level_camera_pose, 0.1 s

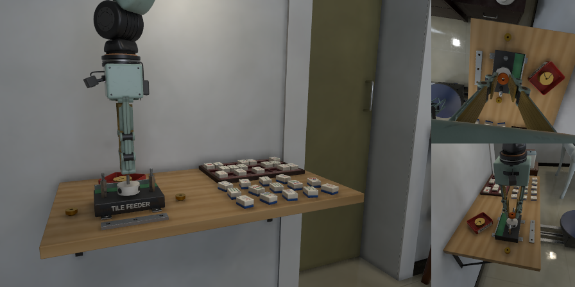R -225 192 781, 0 100 0, -36 0 93, 33. Camera 312, 0 18 98, 100 0 0
R444548445500600500464500593033

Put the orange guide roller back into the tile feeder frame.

R444549445500600500464500593028
